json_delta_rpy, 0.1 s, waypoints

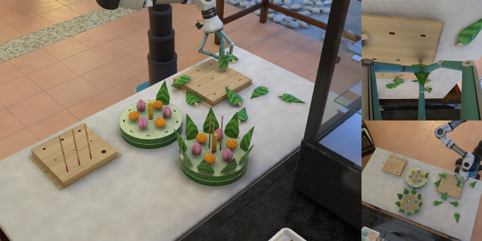R 567 -124 67, 38 7 -92, 38 90 22, 11, tips 0 -12 166, 9 5 166, -12 6 167. Base. Camera 1683 -1336 1056, -59 51 -62, 66 75 -1

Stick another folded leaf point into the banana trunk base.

{"arm": {"position": {"x": 0.0, "y": 0.6, "z": -7.8}, "rotation": {"roll": -0.7, "pitch": -0.4, "yaw": -0.6}, "grip": 0.00, "thumb": {"thumb_x": 0.0, "thumb_y": 1.3, "thumb_z": -0.9}, "index": {"index_x": -2.1, "index_y": 0.4, "index_z": -0.8}, "middle": {"middle_x": 4.8, "middle_y": -2.6, "middle_z": -2.1}}, "base": {"forward": -0.1, "left": 0.2, "turn_left": 0.0}}
